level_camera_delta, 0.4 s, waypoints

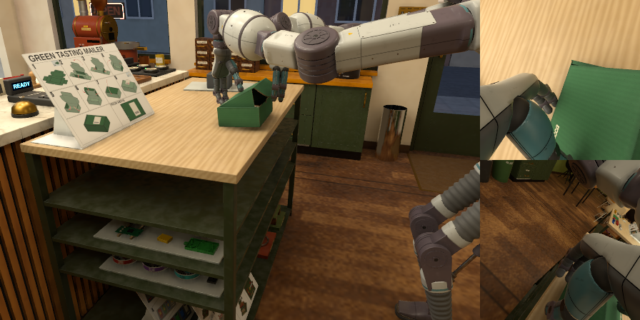R 142 272 1268, -3 100 1, -6 1 -100, 49, tips 25 24 153, 30 93 155, 6 93 155. L -25 281 1296, 33 81 -48, 47 -58 -66, 99, tips 21 1 153, 28 -121 154, 6 -117 155. Base. Camera 1240, 0 39 92, 100 -1 0

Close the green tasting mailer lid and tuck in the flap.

R480503505506500523502t491497499m500500500 L502501500500501499486t500500500i504511502m500500500 B500500500
